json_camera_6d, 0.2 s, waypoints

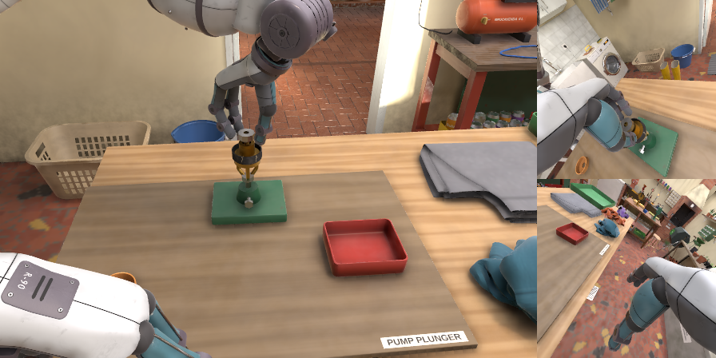R -134 182 372, 0 81 58, 100 -2 3, 119, tips 21 -14 152, 30 130 154, 6 130 155. L -42 -91 796, 0 81 59, 81 34 -47, 38, tips 22 -28 153, 34 -86 155, 9 -86 154. Camera 581, 0 -81 -58
{"right": {"position": [-0.134, 0.182, 0.372], "rotation": [-0.034, -0.583, 0.812, 0.999, -0.022, 0.026], "gripper": 0.119, "thumb": [0.021, -0.014, 0.152], "index": [0.030, 0.130, 0.154], "middle": [0.006, 0.130, 0.155]}, "left": {"position": [-0.042, -0.091, 0.796], "rotation": [0.580, -0.480, 0.658, 0.815, 0.342, -0.469], "gripper": 0.038, "thumb": [0.022, -0.028, 0.153], "index": [0.034, -0.086, 0.155], "middle": [0.009, -0.086, 0.154]}}

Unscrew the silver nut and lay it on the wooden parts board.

{"right": {"position": [-0.134, 0.182, 0.372], "rotation": [-0.034, -0.583, 0.812, 0.999, -0.022, 0.026], "gripper": 0.119, "thumb": [0.021, -0.014, 0.152], "index": [0.030, 0.130, 0.154], "middle": [0.006, 0.130, 0.155]}, "left": {"position": [-0.041, -0.091, 0.796], "rotation": [0.777, -0.372, 0.508, 0.630, 0.456, -0.628], "gripper": 0.036, "thumb": [0.021, -0.030, 0.153], "index": [0.033, -0.087, 0.155], "middle": [0.009, -0.086, 0.155]}}
